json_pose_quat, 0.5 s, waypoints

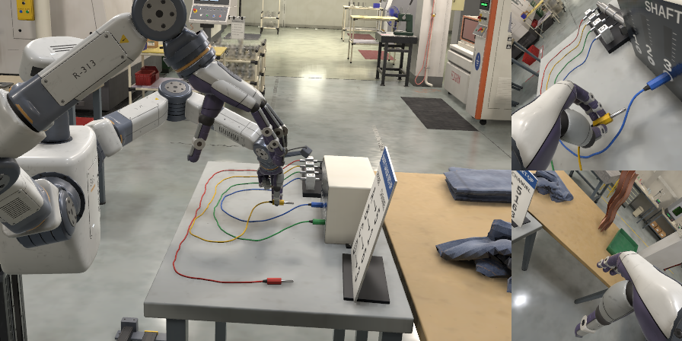R 402 -489 1312, 0 0 -100, 100 0 0, 96, tips 15 -12 123, 21 106 124, 4 106 125, -13 107 122, -28 104 102. L 605 385 916, 7 -2 -100, -14 -99 1, 10, tips 15 -33 124, 23 -57 125, 6 -58 125, -10 -42 56, -22 -42 51. Base. Camera 327 -1346 1562, 12 95 -30, 99 -11 3
{"right": {"position": [0.402, -0.489, 1.312], "rotation": [0.000, -0.707, -0.707, -0.001], "gripper": 0.096, "thumb": [0.015, -0.012, 0.123], "index": [0.021, 0.106, 0.124], "middle": [0.004, 0.106, 0.125], "ring": [-0.013, 0.107, 0.122], "little": [-0.028, 0.104, 0.102]}, "left": {"position": [0.605, 0.385, 0.916], "rotation": [0.007, 0.997, -0.072, 0.035], "gripper": 0.010, "thumb": [0.015, -0.033, 0.124], "index": [0.023, -0.057, 0.125], "middle": [0.006, -0.058, 0.125], "ring": [-0.010, -0.042, 0.056], "little": [-0.022, -0.042, 0.051]}, "base": [0.000, 0.000, 0.000]}

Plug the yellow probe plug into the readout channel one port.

{"right": {"rotation": [0.000, -0.707, -0.707, 0.000]}, "left": {"position": [0.626, 0.490, 0.916], "rotation": [0.006, 0.996, -0.085, 0.036], "gripper": 0.000, "thumb": [0.016, -0.049, 0.119], "index": [0.022, -0.048, 0.122], "middle": [0.006, -0.049, 0.121], "little": [-0.021, -0.041, 0.052]}}
